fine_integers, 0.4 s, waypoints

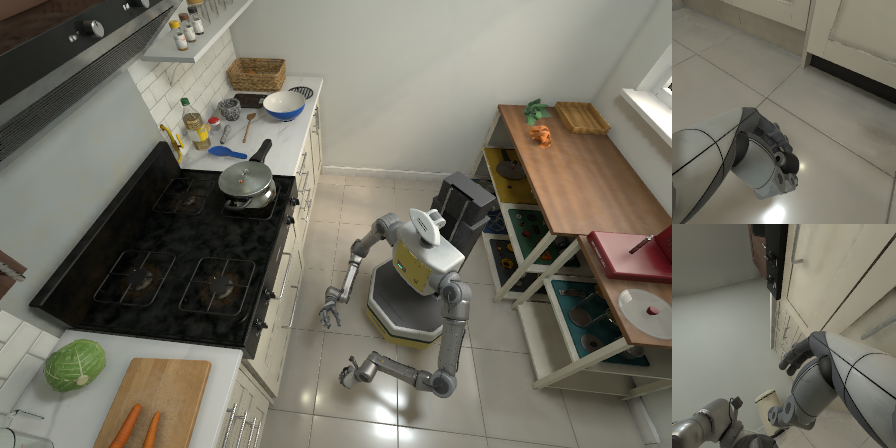R 538 -69 336, 17 99 0, 80 -14 59, 58, tips 13 14 134, 25 88 135, 7 88 135, -11 43 71. L 591 123 159, -25 -53 -81, -89 -21 41, 30, tips 15 -26 134, 26 -71 135, 7 -73 135, -11 -46 60. Base. Camera 865 480 1935, -35 -54 -77, -83 56 -1
53796,-6887,33603,-10098,-16182,-17677,5759,1260,1397,13370,2526,8800,13510,674,8752,13549,-1083,4348,7136,59140,12328,15886,20557,-14578,1448,2966,1450,-2579,13402,2573,-7075,13530,676,-7255,13518,-1111,-4644,6010,0,0,0

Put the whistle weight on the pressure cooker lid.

53847,-6783,33519,-10099,-16186,-17677,5708,1260,1497,13370,2540,8762,13553,674,8652,13549,-1086,4354,7105,58178,10129,20994,18651,-11063,1982,1499,1556,-3697,13172,2483,-6466,13435,666,-6709,13332,-1108,-4590,6021,7,-6,0
